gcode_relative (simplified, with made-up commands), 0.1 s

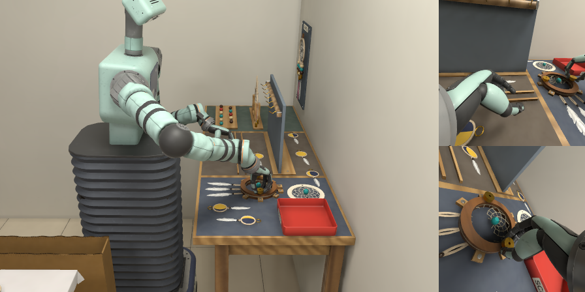R 483 -243 36, -1 -1 -100, 87 50 -2, 17, tips 13 24 104, 20 54 106, 4 54 105. L 368 14 75, 18 -72 -67, -97 -24 0, 15, tips 13 -20 104, 13 -58 105, 5 -36 62. Base. Camera 344 -1509 798, 0 91 -42, 100 0 0

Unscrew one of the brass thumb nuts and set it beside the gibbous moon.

T1 G91 G1 X0.8 Y-0.6 Z0.3 A-0.3 B-0.3 C7.3 S2.0
T1 M100 (thumb) -1.7 -1.0 -0.1
T2 G91 G1 X0.0 Y0.0 Z0.0 A0.0 B0.0 C0.0 S15.2
